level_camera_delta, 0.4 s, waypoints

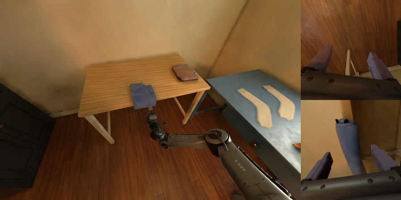R -6 652 453, -23 7 97, 2 100 -7, 92. L -581 476 -57, 0 100 0, -97 0 23, 84. Base. Head -12 50. Camera 1449, 0 77 64, 100 0 0

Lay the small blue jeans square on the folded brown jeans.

R485496558500500500500 L500500500 B500500500
